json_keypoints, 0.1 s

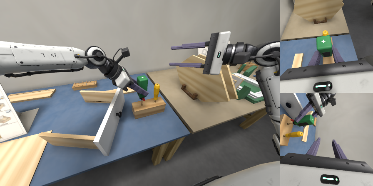R 497 -288 335, 76 61 -20, 33 -10 94, 52. L 502 -157 176, 5 -70 -72, -100 -6 -1, 42. Base. Camera 152 -26 468, 73 -23 -64, -30 -95 0
{"right": {"points": [405.6, -361.1, 359.5, 485.4, -283.9, 301.3, 509.3, -291.3, 369.1]}, "left": {"points": [496.5, -73.3, 262.3, 471.6, -158.7, 176.0, 533.4, -154.9, 176.7]}, "base": [0.0, 0.0, 0.000]}

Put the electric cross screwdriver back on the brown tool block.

{"right": {"points": [405.3, -361.3, 359.8, 485.1, -284.1, 301.6, 508.9, -291.5, 369.5]}, "left": {"points": [495.6, -73.1, 246.3, 475.6, -158.2, 160.1, 527.7, -155.0, 160.6]}}
